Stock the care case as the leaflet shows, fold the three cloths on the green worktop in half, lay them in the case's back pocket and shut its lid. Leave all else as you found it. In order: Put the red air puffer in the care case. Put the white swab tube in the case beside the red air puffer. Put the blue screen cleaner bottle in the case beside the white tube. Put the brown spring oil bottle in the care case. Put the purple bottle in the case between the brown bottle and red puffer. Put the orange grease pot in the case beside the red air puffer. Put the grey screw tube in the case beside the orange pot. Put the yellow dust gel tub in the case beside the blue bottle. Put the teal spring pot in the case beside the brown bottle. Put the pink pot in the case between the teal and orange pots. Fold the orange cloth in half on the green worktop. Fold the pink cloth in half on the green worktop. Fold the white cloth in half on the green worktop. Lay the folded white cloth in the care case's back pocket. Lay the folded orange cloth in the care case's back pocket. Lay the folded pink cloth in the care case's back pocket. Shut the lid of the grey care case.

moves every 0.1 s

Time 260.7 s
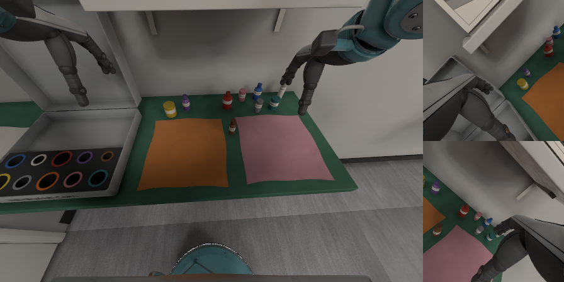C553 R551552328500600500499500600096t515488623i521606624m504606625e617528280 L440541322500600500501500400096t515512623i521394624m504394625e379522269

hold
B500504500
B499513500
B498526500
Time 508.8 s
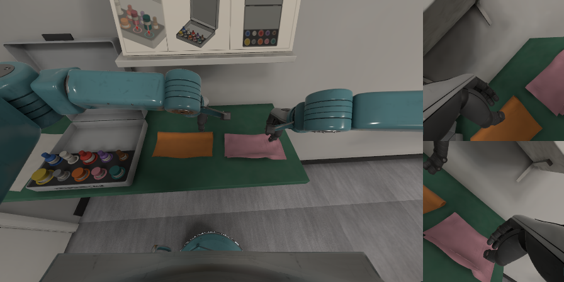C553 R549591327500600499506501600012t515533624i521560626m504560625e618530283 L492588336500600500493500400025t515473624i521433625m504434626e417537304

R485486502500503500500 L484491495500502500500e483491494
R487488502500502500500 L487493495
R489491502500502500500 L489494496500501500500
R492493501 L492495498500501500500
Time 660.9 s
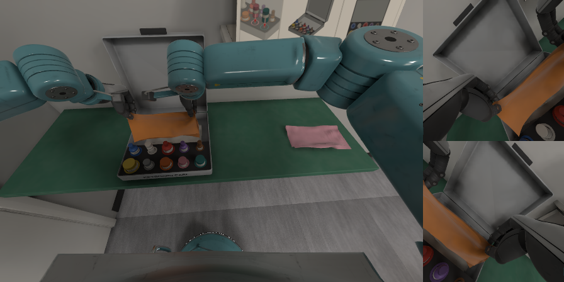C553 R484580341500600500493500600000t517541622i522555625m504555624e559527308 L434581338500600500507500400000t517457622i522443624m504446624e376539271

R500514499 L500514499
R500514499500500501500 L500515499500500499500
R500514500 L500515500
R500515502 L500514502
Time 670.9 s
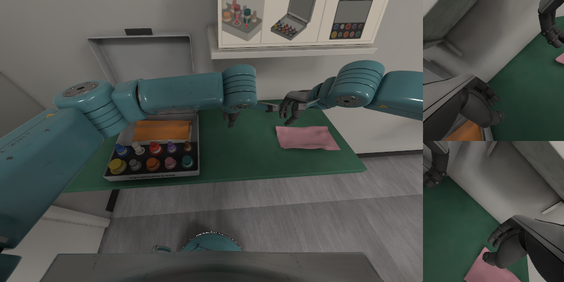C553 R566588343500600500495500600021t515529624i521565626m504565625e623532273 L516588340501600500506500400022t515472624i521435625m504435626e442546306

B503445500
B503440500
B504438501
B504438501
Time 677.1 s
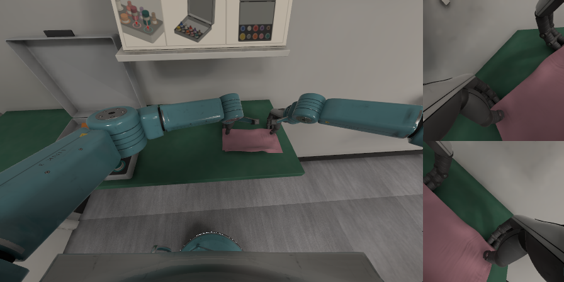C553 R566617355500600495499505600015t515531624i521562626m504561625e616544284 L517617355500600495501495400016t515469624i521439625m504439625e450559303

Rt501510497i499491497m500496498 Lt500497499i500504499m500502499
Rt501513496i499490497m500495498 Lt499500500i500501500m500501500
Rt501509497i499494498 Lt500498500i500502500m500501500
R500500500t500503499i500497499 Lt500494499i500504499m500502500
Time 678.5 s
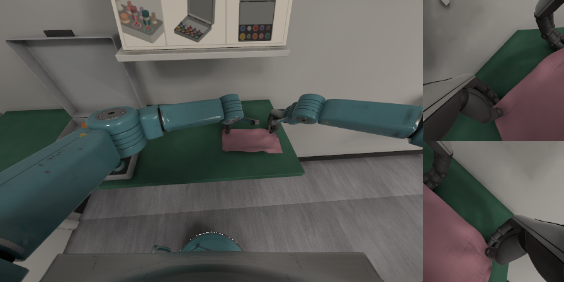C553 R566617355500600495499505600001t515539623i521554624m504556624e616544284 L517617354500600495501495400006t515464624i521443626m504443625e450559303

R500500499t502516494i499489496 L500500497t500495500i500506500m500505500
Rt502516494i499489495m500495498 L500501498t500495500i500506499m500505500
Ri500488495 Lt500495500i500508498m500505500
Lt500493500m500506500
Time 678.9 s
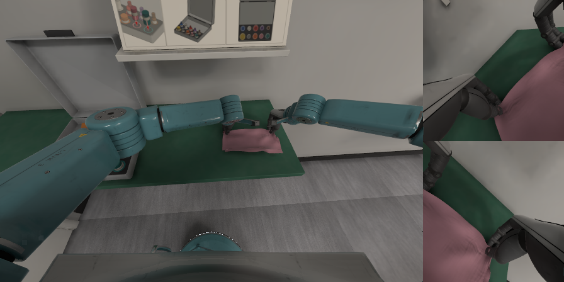C553 R566617355500600495499505600000t515540623i520553625m504553624e616544284 L517617354500600495501495400000t515461625i522447626m504447626e450559303

Rt502516494m500496499 L500500499t500497499i499503499m500506499
Ri499487495 Lt501488496i498508497m500504498
Lt502479493i498514495m501507496
Rt502517493m501496498 Lt503473489i498518492m501508495
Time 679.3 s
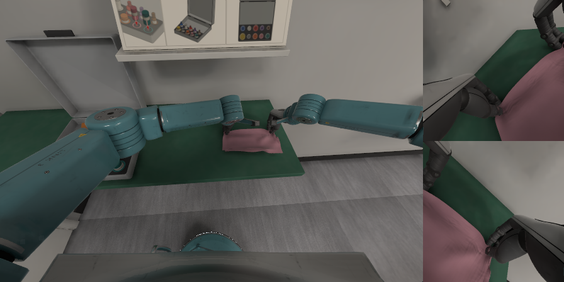C553 R566617355500600495499505600000t515541623i522553625m504552624e616544284 L517617353500600495501495400000t515461626i522448626m504450626e450559303

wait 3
L500500500
R500499500 L500499500
R500497500 L500497500
R500495499 L500496499
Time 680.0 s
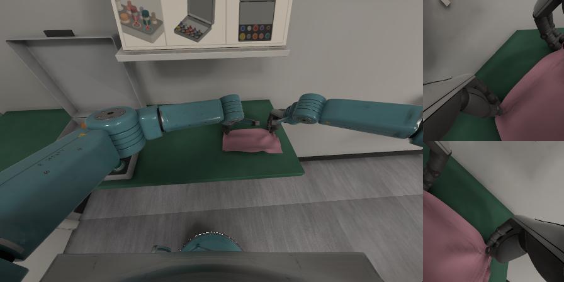C553 R566617354500600495499505600000t515541623i522553625m504552624e616543284 L517616353500600495501495400000t515461626i521448626m504450625e449559303

R500493499i497487494 L500494499
R500492499 L500492499501500500500
R500491498501500500500m500496498 L500491499
R500490498 L499490498
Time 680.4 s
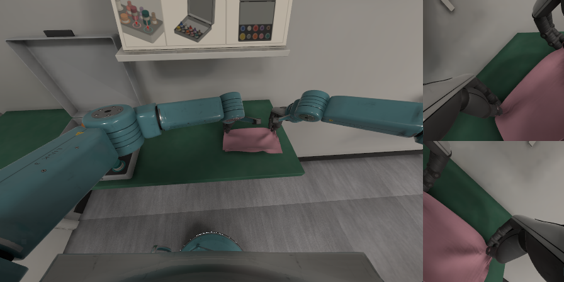C553 R566613354500600495499505600000t514541623i520553625m504552624e617542283 L517613353500600496501496400000t515461626i521448626m504450625e449558304

R500488498 L499489498500499500500
R500488498500499500500 L500488498
R500489498 L500490498
R500491499 L500492499501500500500
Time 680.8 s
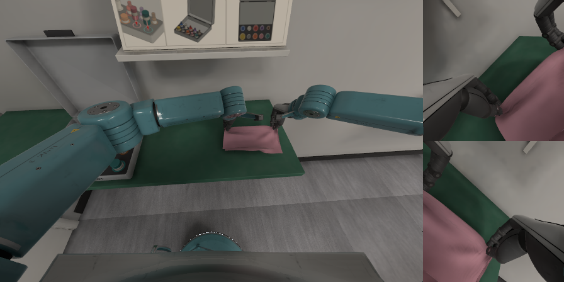C553 R566608353500600496498504600000t514541623i519553625m504552624e618540282 L517608352500600496502496400000t515461626i521448626m504450625e448556304

R500494500 L500494499
R500497499501500501500 L500496499500499500500
R501498499
hold
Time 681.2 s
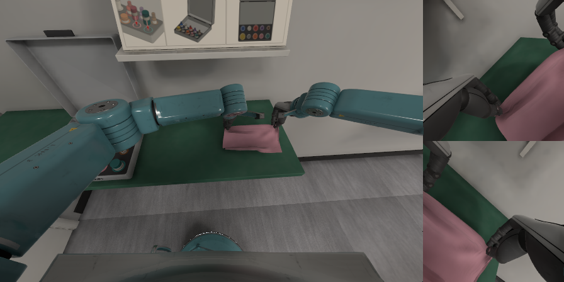C553 R566607353499600497498503600000t514541623i519553625m504552624e619539281 L517607351500600497502497400000t515461626i521448626m504450625e448555305

hold
hold
R499499500 L500499500
R499498500 L500498500
R500496499 L500495499
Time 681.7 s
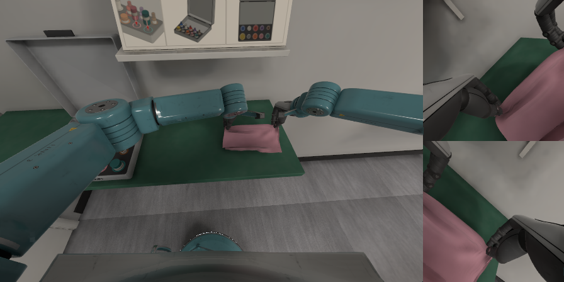C553 R566606353499600497498503600000t514541623i519553625m504552624e619539281 L517606351500600496502496400000t515461626i521448626m504450625e448555305

R500494498 L500493498
R500491497 L500491498501500500500
R500489497 L500489498e497492502
R500486497501499499500 L500486497
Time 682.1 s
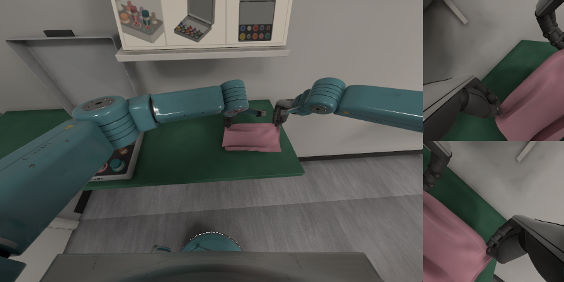C553 R566602352499600497498503600000t514541623i519553625m504552624e620538280 L517602351500600497502497400000t515461626i521448626m504450625e447553305

R500484497 L500484496
R500482496 L499482495501500500500
R499480496 L499480495
R499479495501500500500 L499479496
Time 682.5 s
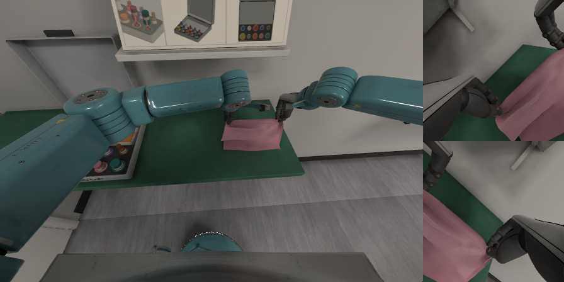C553 R566595350500600498497502600000t514541623i519553625m504552624e621535279 L517595349501600499502499400000t515461626i521448626m504450625e446549306

R500478495 L500478495501500501500
R500478495 L500478495
R499479496 L500479495
R499480497500499499500e501489497 L499480496500499500500e499487501
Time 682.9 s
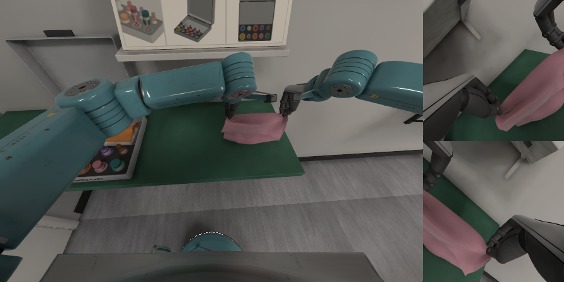C553 R565585348500600499497501600000t514541623i519553625m504552624e623532277 L517585347500600500502500400000t515461626i521448626m504450625e446545307

R499481498 L499481496e500487501
R500483498500499500500 L499483497500499500500e500490501
R499486499 L500485498500499500500
R500487500500499500500 L500488498500499500500
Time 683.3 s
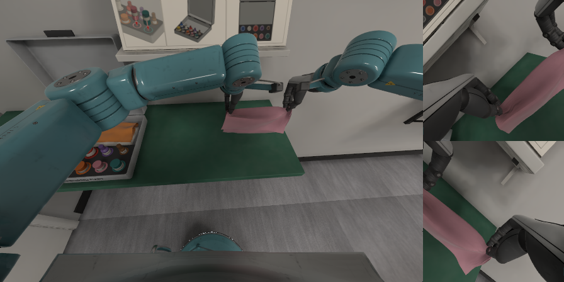C553 R565578347501600499496501600000t514541623i519553625m504552624e623529276 L517578345500600500504500400000t515461626i521448626m504450625e446541307

R500489500500499500500 L500489498500499500500
R500491500500499500500 L500491498
R499493500 L500493499500499500500
R499495500 L500495499
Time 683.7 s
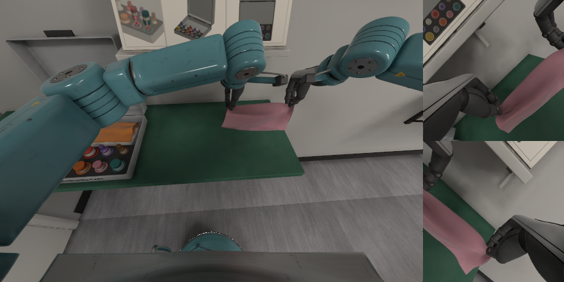C553 R565574347501600499494501600000t514541623i519553625m504552624e623527276 L517574345500600500505500400000t515461626i521448626m504450625e446539307

R500497500 L500497499
hold
hold
hold
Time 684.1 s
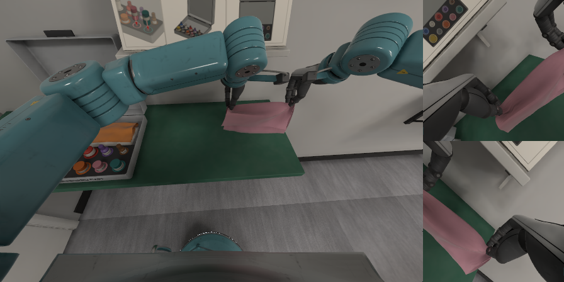C553 R565573347501600499494501600000t514541623i519553625m504552624e623527276 L517573344500600500505500400000t515461626i521448626m504450625e446538307

R500500500
hold
hold
R500500500500499500500
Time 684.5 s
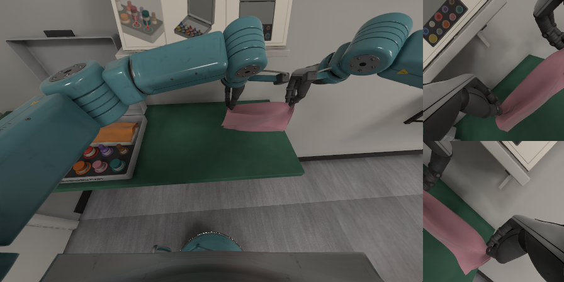C553 R565573347501600499494501600000t514541623i519553625m504552624e623527276 L517573344500600500505500400000t515461626i521448626m504450625e446538307

hold
hold
hold
hold
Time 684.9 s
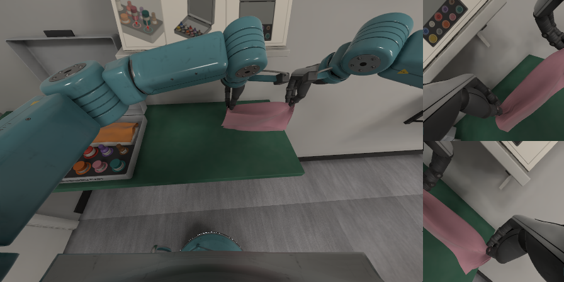C553 R565573347501600499494501600000t514541623i519553625m504552624e623527276 L517573344500600500505500400000t515461626i521448626m504450625e447538307

hold
hold
hold
hold
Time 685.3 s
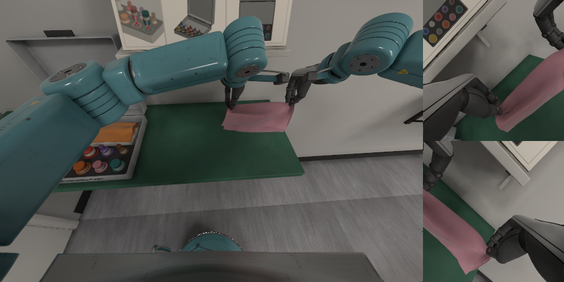C553 R565573347501600499494501600000t514541623i519553625m504552624e623527276 L517573344500600500505500400000t515461626i521448626m504450625e446538307

hold
hold
hold
hold
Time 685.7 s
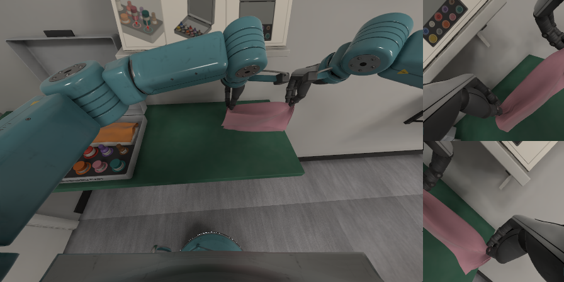C553 R565573347501600499494501600000t514541623i519553625m504552624e623527276 L517573344500600500505500400000t515461626i521448626m504450625e446538307

hold
hold
hold
hold
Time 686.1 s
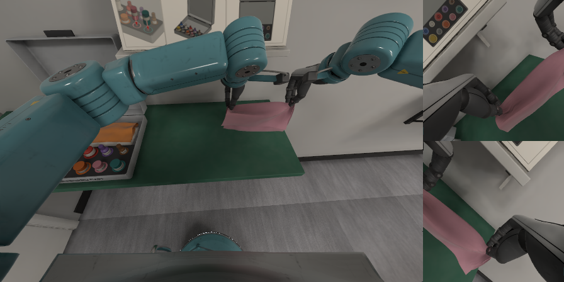C553 R565573347501600499494501600000t514541623i519553625m504552624e623527276 L517573344500600500505500400000t515461626i521448626m504450625e446538307

hold
hold
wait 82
B500501500
B500506500
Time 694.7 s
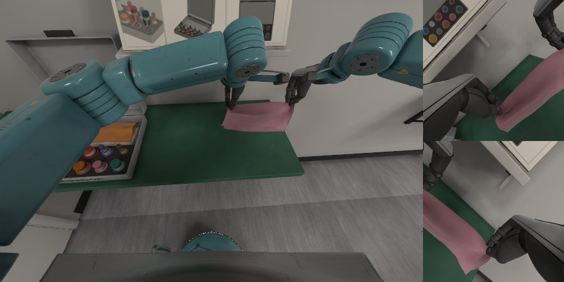C553 R565573347501600499494501600000t514541623i519553625m504552624e623527276 L517573344500600500505500400000t515461626i521448626m504450625e446538307

B499516500
B498528499
B497538499
B496547499
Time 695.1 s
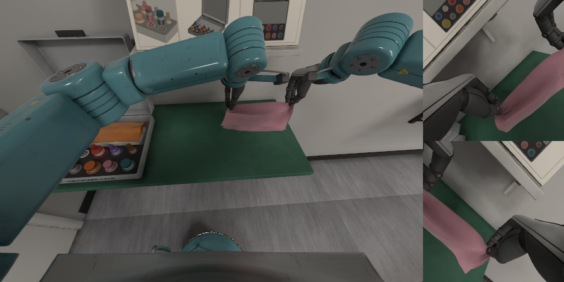C553 R565573347500600499493501600000t514541623i519553625m504552624e623527276 L517573344500600500505500400000t515461626i521448626m504450625e446538307

B496555499
B496560499
B495562499
B495563499
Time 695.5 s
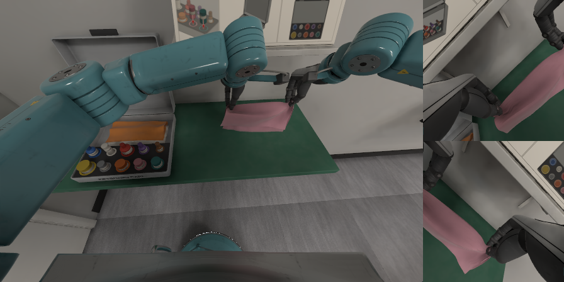C553 R565573347501600499494501600000t514541623i519553625m504552624e623527276 L517573344500600500505500400000t515461626i521448626m504450625e447538307

B496561498
B496556498
B496549499
B497541500
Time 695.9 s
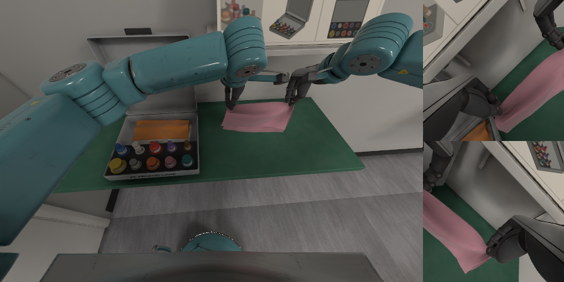C553 R565573347501600499494501600000t514541623i519553625m504552624e623527276 L517573344500600500505500400000t515461626i521448626m504450625e447538307

B498532500
B498521499
B499509499
hold
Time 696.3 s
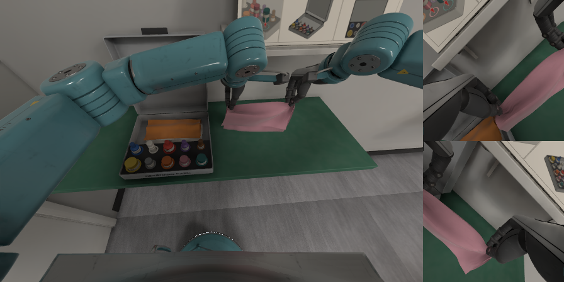C553 R565573347501600499494501600000t514541623i519553625m504552624e623527276 L517573344500600500505500400000t515461626i521448626m504450625e447538307

hold
hold
hold
hold
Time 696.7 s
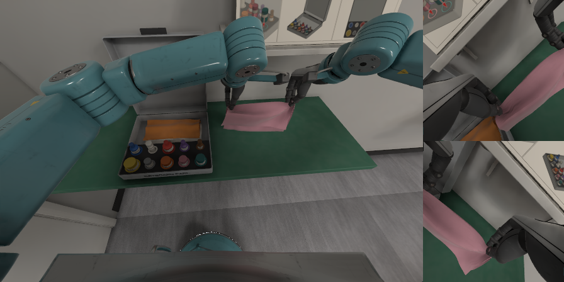C553 R565573347501600499494501600000t514541623i519553625m504552624e623527276 L517573344500600500505500400000t515461626i521448626m504450625e447538307

hold
hold
hold
hold
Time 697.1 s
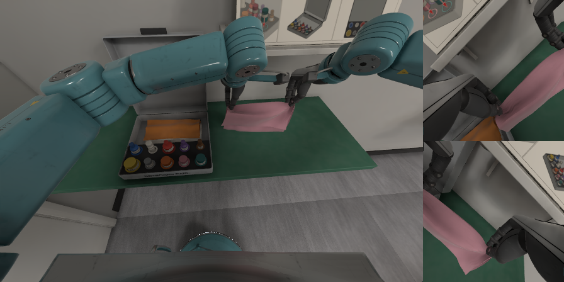C553 R565573347501600499494501600000t514541623i519553625m504552624e623527276 L517573344500600500505500400000t515461626i521448626m504450625e447538307

hold
hold
hold
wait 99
R499500500 L499500500
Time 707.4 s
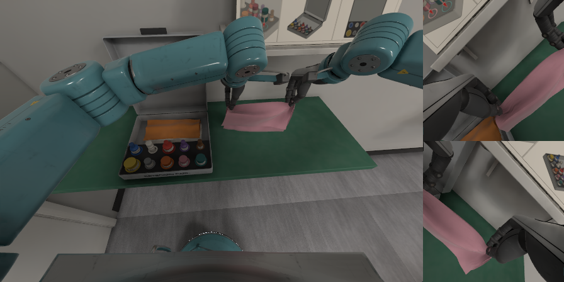C553 R565573347501600499494501600000t514541623i519553625m504552624e623527276 L517573344500600500505500400000t515461626i521448626m504450625e446538307

R498500500 L498500500
R496500500 L496500500
R495500500 L495500500
R493500500 L493500500
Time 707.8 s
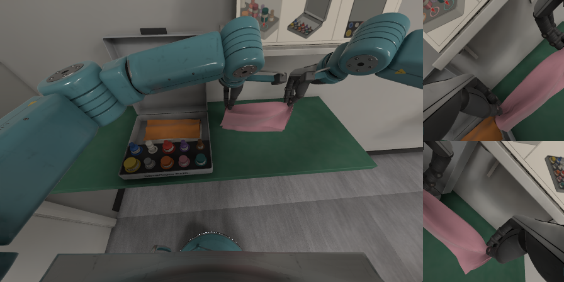C553 R564573347501600499494501600000t514541623i519553625m504552624e622527277 L515573344500600500505500400000t515461626i521448626m504450625e445539307

R491500500 L492500500
R489500499 L490500499
R489500499 L488500499
R487500500 L487500499
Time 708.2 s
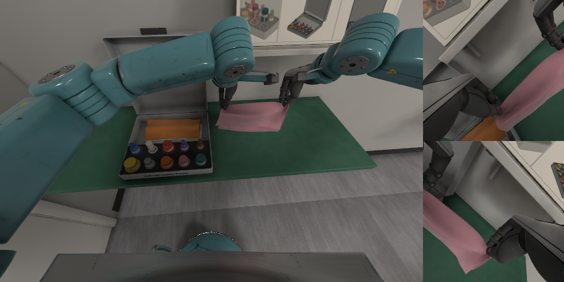C553 R559573347501600499494501600000t514541623i519553625m504552624e620527279 L511573344500600500505500400000t515461626i521448626m504450625e441539307

R485500500 L485500500
R483499500 L484500500
R482499499 L483500500e482493499
R481500499 L481499499e480488499
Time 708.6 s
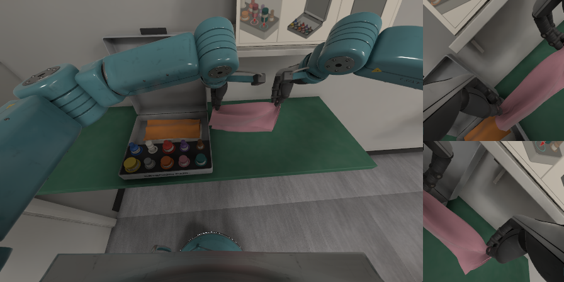C553 R552573347501600499494501600000t514541623i519553625m504552624e616526284 L504573344500600500505500400000t515461626i521448626m504450625e434539307

R479500499 L479499499e479492498
R477499500 L478500500e479498497
R476499500 L476500499499499500500e479500496
R476500499 L476499499
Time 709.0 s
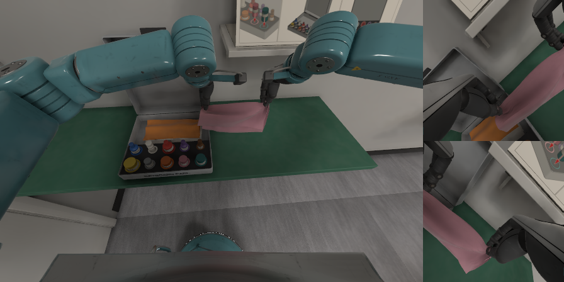C553 R543573346501600499494501600000t514541623i519553625m504552624e610524289 L495573343500600500506500400000t515461626i521448626m504450625e424537306

R476500499501500501500 L476499499
R476499499 L476500499
R476499499 L476500499
R476500500 L476500500
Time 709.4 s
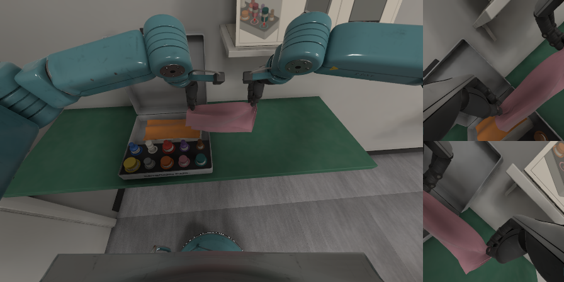C553 R532572346500600500494500600000t514541623i519553625m504552624e603524295 L484572343500600500506500400000t515461626i521448626m504450625e415538303

R475500500 L476500500
R476500500e481494510 L476500499
R476500499500499500500 L476500499500499501500
R476500499 L476500499
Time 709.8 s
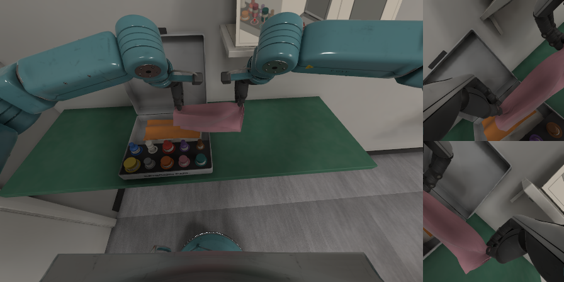C553 R522572346500600500493500600000t514541623i519553625m504552624e594522299 L474573343500600500507500400000t515461626i521448626m504450625e406538299

R476501500500499500500 L476500498500499500500e479498488
R475501500 L476500498500499500500
R475501500500498500500 L476500498500498500500
R476502500 L476501497
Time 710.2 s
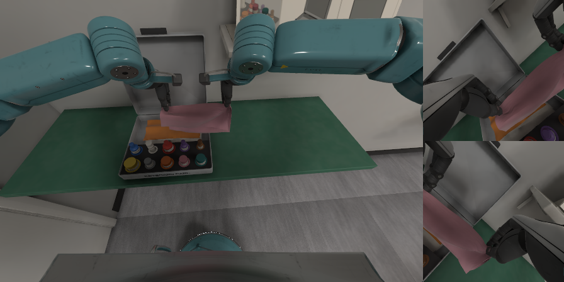C553 R511573346500600500491500600000t514541623i519553625m504552624e585522303 L463573342500600500509500400000t515461626i521448626m504450625e397538294

R476502500501498501500 L476502497500498500500
R476502500501498501500 L476502497500498500500
R476502501500498500500 L477501497500498500500
R476502501500498500500 L477501497500498500500
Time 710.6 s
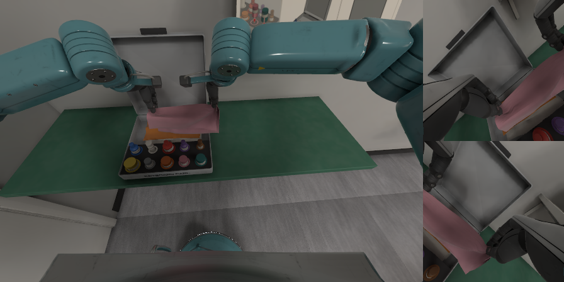C553 R501574346500600500489500599000t514541623i519553625m504552624e576522306 L453573341500600500511500401000t514461626i521448626m504450625e389539287

R476502500500498500500 L477501497499498500500
R477502500500498500500 L478501497499498500500
R479502500500498500500 L479501497500498500500
R480503500500498500500 L480501498500498500500
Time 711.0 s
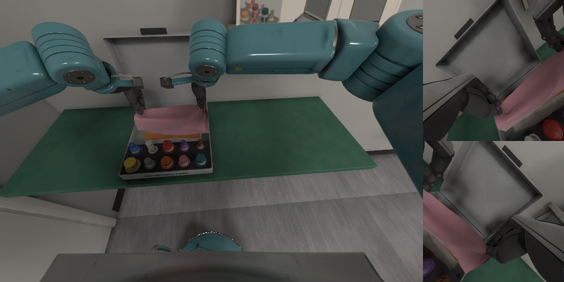C553 R491575346500600500486500599000t514541623i519553625m504552624e567523307 L443574339500600500514500401000t514461626i521448626m504450625e383539280

R482503500500498500500 L482502498500498500500
R485506500501498501500 L485504497500498500500
R489509500501498501500 L488506496500498501500
R494511499500498500500 L492508496500498501500
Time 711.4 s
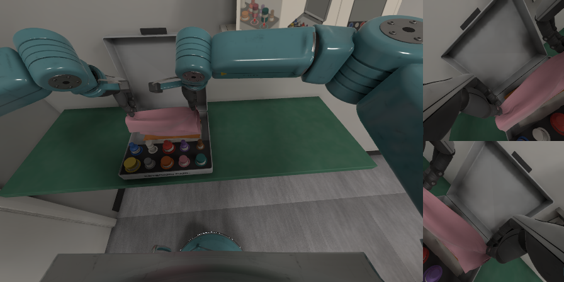C553 R484577346500600500483500598000t514541623i519553625m504552624e561525308 L437575338500600500517500401000t514461626i521448626m504450625e379540275

R497511499500498500500 L496510496500498500500
R499510499 L499510496
R500509499500499500500 L499509497500499500500
R500508499 L500507498500499500500
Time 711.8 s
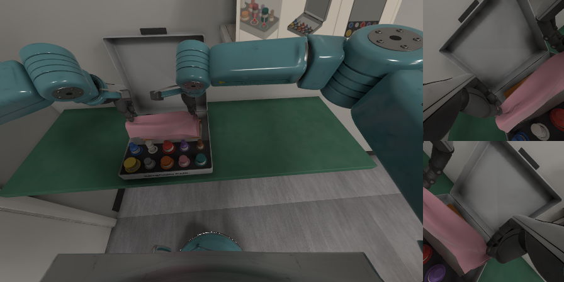C553 R483582346500600500481500598000t514541623i519553625m504552624e561527308 L435580336500600500519500402000t514461626i521448626m504450625e378542274

R500506500500499500500 L500505498500499500500
R500504500 L500504499
R500503500 L500503499
hold
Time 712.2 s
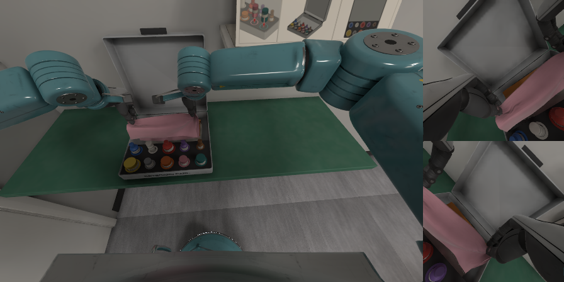C553 R483584346500600500480500598000t514541623i519553625m504552624e561528308 L436581336500600500520500402000t514461626i521448626m504450625e378542273

hold
hold
hold
hold
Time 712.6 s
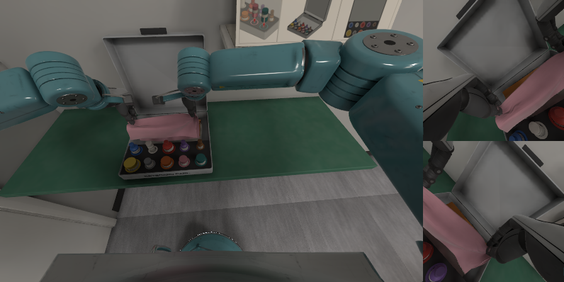C553 R483584346500600500480500598000t514541623i519553625m504552624e561528308 L436582336500600500520500402000t514461626i521448626m504450625e378542273

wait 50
L500501500
R500501500 L500502500
R500503500 L500503500
R500504500 L500504500
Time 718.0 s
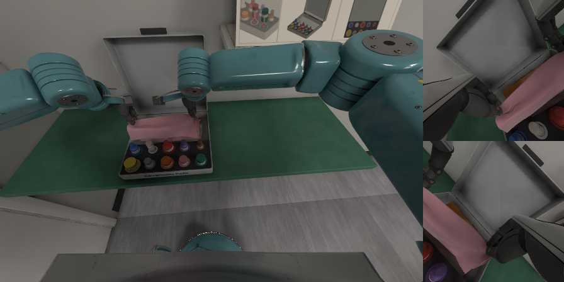C553 R483585346500600500480500598000t514541623i519553625m504552624e561529308 L436582336500600500520500402000t514461626i521448626m504450625e378543273

R500505500 L500506501
R500506500 L500507501
R500507500 L500508503
R501508501500501500500 L499508505500501500500
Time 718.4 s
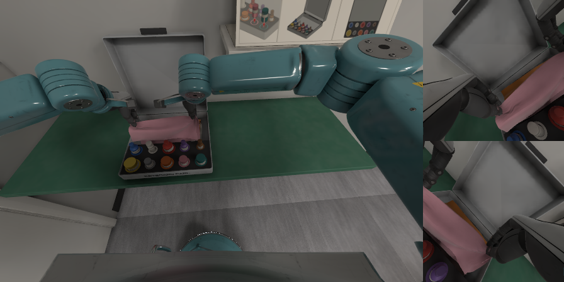C553 R483587346500600500480500598000t514541623i519553625m504552624e561530308 L436585336500600500520500402000t514461626i521448626m504450625e378544273

R500508503500502500500 L499507508500502500500
R500508504500503500500 L499505509500503500500
R500508505500503500500 L499504509500503500500
R500507506500503500500 L499505509501503500500
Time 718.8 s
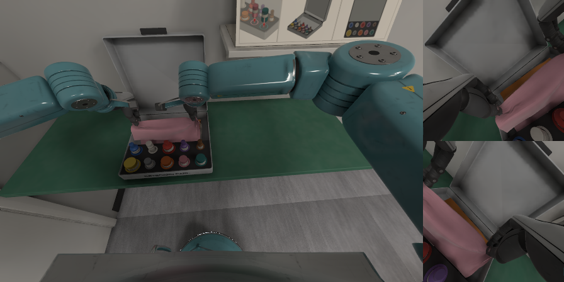C553 R483591347500600500483500599000t514541623i519553625m504552624e559532308 L435588340500600500516500401000t514461626i521448626m504450625e379545274

R500507506500503500500 L500505509
R500507505 L499506509500502499500
R500506505500501500500 L500506507
R499505504500501500500 L499506505
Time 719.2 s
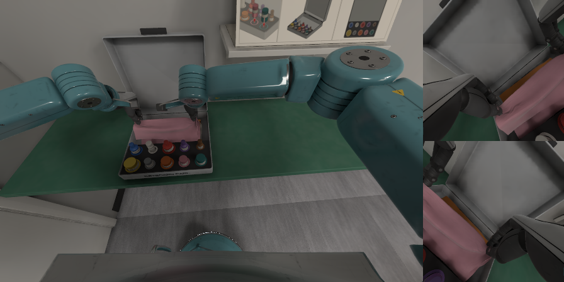C553 R483593350500600500486500599000t514541623i519553625m504552624e558534308 L435590344501600500513500401000t514461626i521448626m504450625e379546274

R500503503 L500505503
R500503503 L500504502
L500503502
R500501501
